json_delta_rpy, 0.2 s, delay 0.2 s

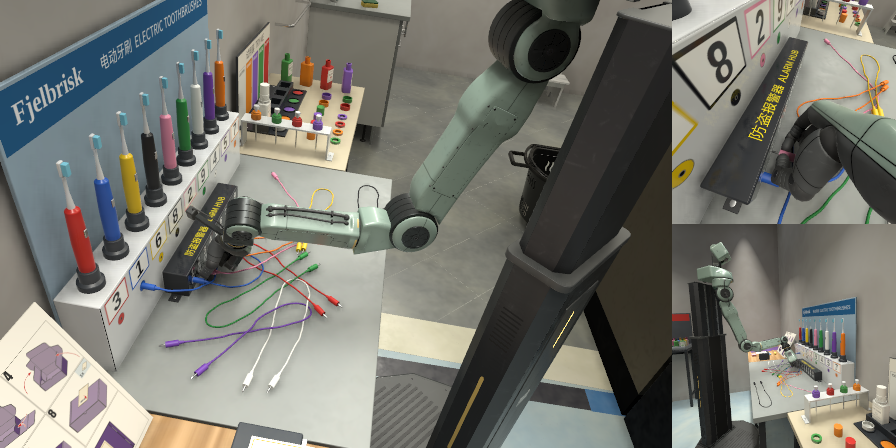R 468 411 18, 15 45 -88, 59 -76 -29, 0, tips 24 42 129, 25 67 131, 8 54 75, -14 51 67. Base. Camera -314 815 844, 55 -58 -60, -66 -75 11

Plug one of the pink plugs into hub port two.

{"arm": {"position": {"x": -8.0, "y": -7.5, "z": 0.1}}}
